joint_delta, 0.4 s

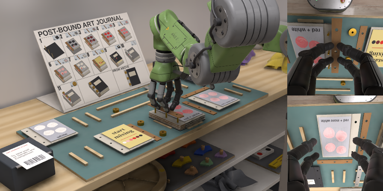R joints 2 -31 54 83 130 134 38, 397 -210 84, 0 0 -100, 0 100 0, 75, tips 19 -46 147, 18 46 147, -18 46 147, -18 -46 147. L joints -25 -36 68 68 43 -124 -22, 380 61 79, 0 0 -100, 0 100 0, 4, tips 18 10 146, 18 -10 146, -18 -10 146, -18 13 147. Torso joints 767. Base. Camera -495 939 626, 69 -62 -38, -67 -74 -2

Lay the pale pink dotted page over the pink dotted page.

R500500500500500500500501t500499500i500501500r500500500 L482545491461497506515496t500494497i500512494m500511495r500486494 B500500500
